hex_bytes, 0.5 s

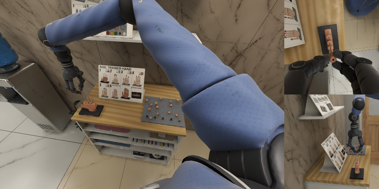R -444 514 588, -2 100 -6, -31 -7 -95, 4, tips 0 -15 176, 15 12 178, -15 12 178. Head -26 43. Camera 744, 0 69 72, 100 0 0

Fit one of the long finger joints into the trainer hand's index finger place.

8007EC8CF800800800FFF800800800800800800800800800800800
